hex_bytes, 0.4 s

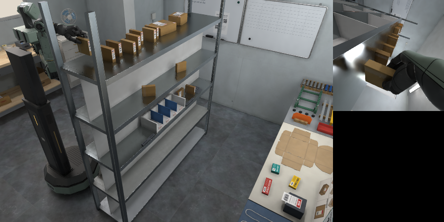R -547 550 1538, 78 34 -52, 55 0 83, 22, tips 20 35 148, 31 76 150, 9 76 150, -13 52 68. Base. Camera 1440, 0 58 81, 100 -1 0

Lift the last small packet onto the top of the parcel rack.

81C7F886F800800800EF8800800800800800800800800800800800800800800800
